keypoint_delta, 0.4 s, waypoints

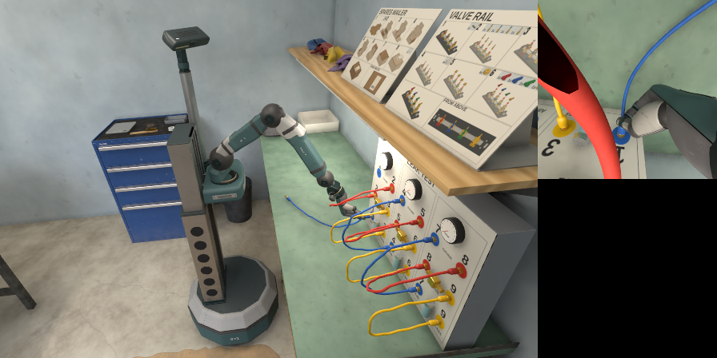R 369 830 1019, 87 22 -43, -11 96 27, 0, tips 23 48 121, 15 61 128, 7 45 64. Base. Camera 909, -3 52 86, 100 6 0

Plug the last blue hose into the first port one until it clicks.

R502503501504474494500518506t489470503i500510496m499498510 B500500501
